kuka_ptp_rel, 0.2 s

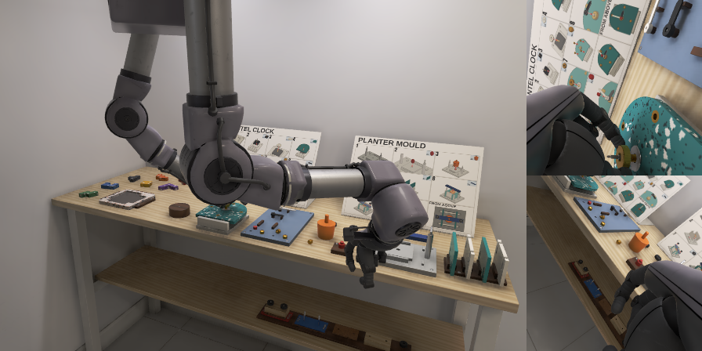R joints -5 -1 91 36 -77 -78, 358 -156 85, -1 2 -100, 30 95 2, 20, tips 15 22 108, 23 71 110, 5 43 74, -11 40 66, -27 38 59. L joints -24 0 75 -70 -59 73, 221 404 66, -29 53 -80, -76 -63 -14, 10, tips 15 -29 124, 22 -63 125, 5 -45 63, -12 -43 56, -28 -41 51. Torso joints 790. Base. Camera -83 -730 511, 34 89 -28, 94 -35 2

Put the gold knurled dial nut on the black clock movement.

R: GRIP(20.3)
L: PTP_REL {A1 0.35, A2 0.07, A3 -1.17, A4 -0.40, A5 0.29, A6 0.90}
L: GRIP(0.0)
